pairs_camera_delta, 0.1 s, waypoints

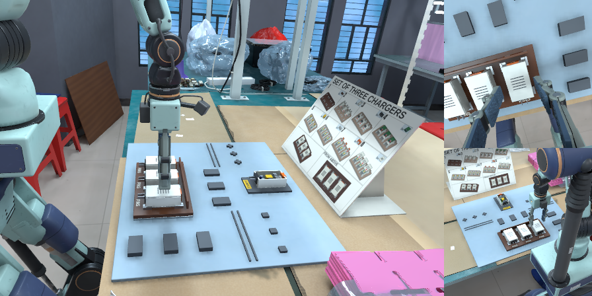R -134 58 790, -8 91 41, 19 42 -89, 60. Base. Camera 489, 8 -91 -41

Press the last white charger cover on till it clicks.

position x=+4 y=-50 z=-23 rotation rx=+0.1 ry=+0.1 rz=+0.2 grip=+20 | base forward=+0 left=+0 turn_left=+0.0
